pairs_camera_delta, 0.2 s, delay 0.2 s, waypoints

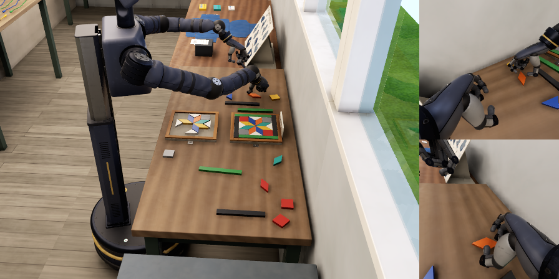R 234 -251 2187, -19 60 78, 78 -39 49, 21, tips 17 22 106, 17 72 107, 6 44 74, -10 40 66, -21 39 59. L 155 -410 2266, 2 96 27, -100 0 7, 19, tips 17 -23 106, 17 -70 108, 6 -44 74, -10 -40 66, -22 -39 59. Base. Camera 1095, 0 -81 -58

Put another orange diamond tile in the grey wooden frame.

R: position x=-2 y=+19 z=+14 rotation rx=-0.1 ry=+0.8 rz=+0.2 thumb thumb_x=+0 thumb_y=+0 thumb_z=+0 index index_x=+0 index_y=+0 index_z=+1 middle middle_x=+0 middle_y=-1 middle_z=+0 ring ring_x=+0 ring_y=+0 ring_z=+1 little little_x=+1 little_y=+0 little_z=+0 | L: position x=+0 y=+0 z=+0 rotation rx=+0.1 ry=+0.0 rz=+0.0 grip=+1 thumb thumb_x=+1 thumb_y=+0 thumb_z=+0 index index_x=+0 index_y=+0 index_z=+0 middle middle_x=+0 middle_y=+0 middle_z=+0 ring ring_x=+0 ring_y=-1 ring_z=-1 little little_x=+1 little_y=+1 little_z=-2 | base forward=+0 left=+0 turn_left=+0.0
